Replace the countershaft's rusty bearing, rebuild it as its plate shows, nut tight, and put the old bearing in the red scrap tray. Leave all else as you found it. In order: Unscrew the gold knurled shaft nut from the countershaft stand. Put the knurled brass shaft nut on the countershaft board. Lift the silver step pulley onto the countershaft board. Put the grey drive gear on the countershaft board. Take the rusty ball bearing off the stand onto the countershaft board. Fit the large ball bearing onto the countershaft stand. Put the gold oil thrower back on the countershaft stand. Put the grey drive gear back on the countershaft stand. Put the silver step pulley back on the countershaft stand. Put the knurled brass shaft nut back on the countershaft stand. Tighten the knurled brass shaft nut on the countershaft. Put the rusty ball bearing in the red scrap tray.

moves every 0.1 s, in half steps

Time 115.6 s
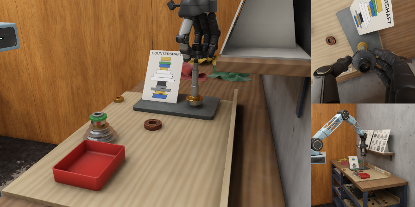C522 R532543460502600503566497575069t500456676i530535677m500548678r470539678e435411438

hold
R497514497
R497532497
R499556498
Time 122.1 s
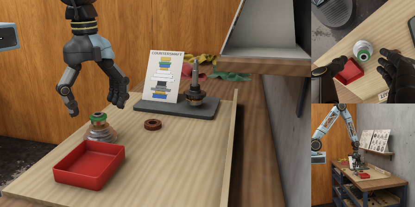C522 R461565410503600502583497556090t500442676i530555678m500555678r470555678e412391415

hold
R500514500t500503500i500497500m500497500r500497500
R498530501t500506500
R500544500t500501500i500499500m500499500r500499500
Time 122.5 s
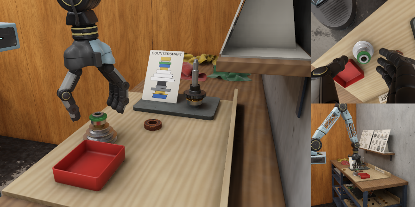C522 R461569411503600502583497556084t500445676i530553678m500553678r470553678e415392415

R500552500t500504500i500498500m500498500r500497500
R500556500500500500500t500499500i500499500m500499500r500499500
R498552501t500499500
R498538501t500499500
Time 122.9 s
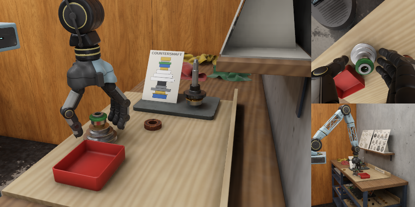C522 R461581411502600502583497556084t500445676i530552678m500552678r470552678e424401413

R500526500
R499514498
R500508500
R500502500
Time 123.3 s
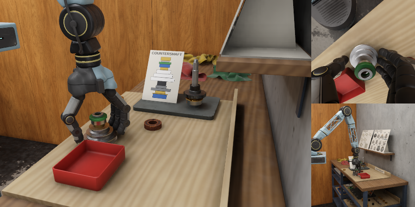C522 R461584411502600502583497556084t500445676i530552678m500552678r470552678e427404412

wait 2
Rt500504500i500497500m500497500r500496500
Rt500507500i500493500m500493500r500493500
Rt500510500i500490500m500490500r500490500
Rt500511500i500489500m500489500r500489500
